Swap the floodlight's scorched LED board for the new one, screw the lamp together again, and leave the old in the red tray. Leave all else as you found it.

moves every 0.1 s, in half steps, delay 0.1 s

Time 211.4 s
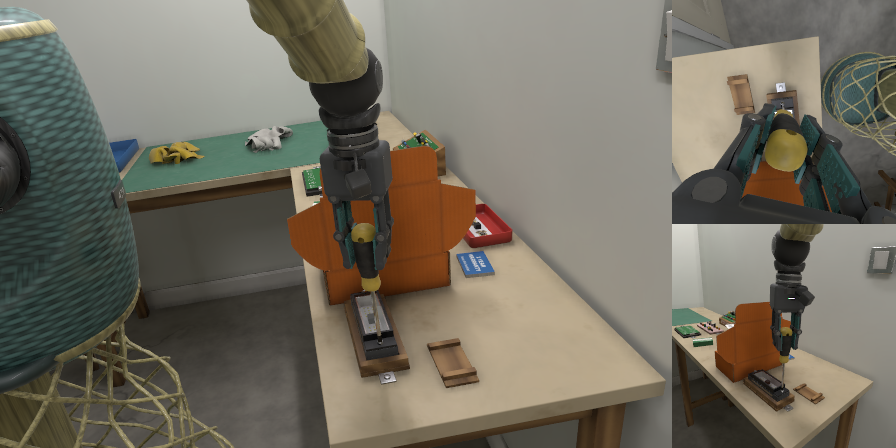C525 R501588409501600500406501534031e465459318

R498506504501562502500e496474531
R498506504501564502500
R498506504501564502500e496474537
R500506503500562503500
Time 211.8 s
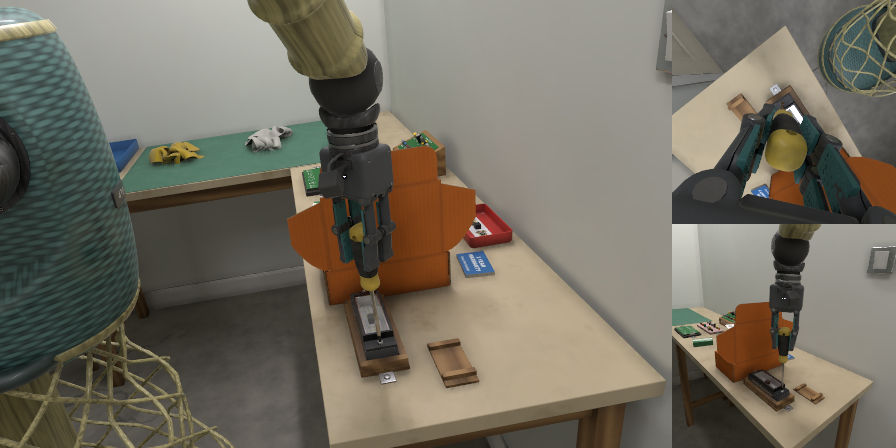C525 R501588409500600501432500573031e463453325

R501506504498562501500e495474539
R501506504500562500500
R500506503500562500500
R501506504500564500500
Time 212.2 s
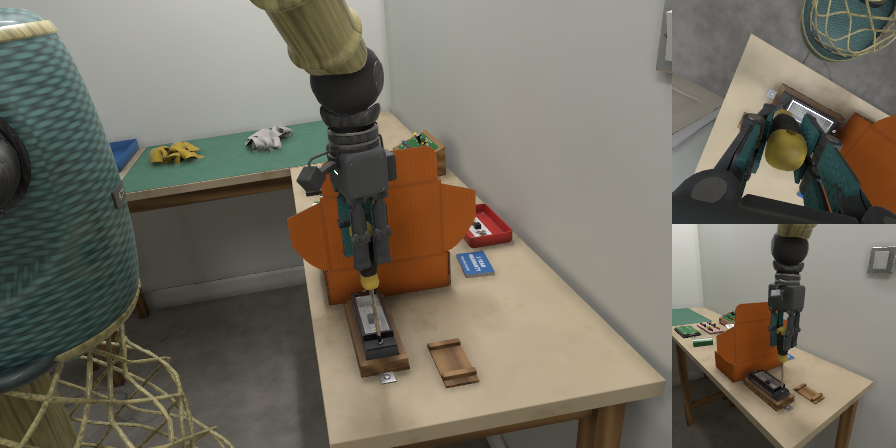C525 R501588410500600500473500596031e461447332

R502506503498564501500e493470552
R502506503498562501500
R501506502500562500500
R501506502500562500500e489472557
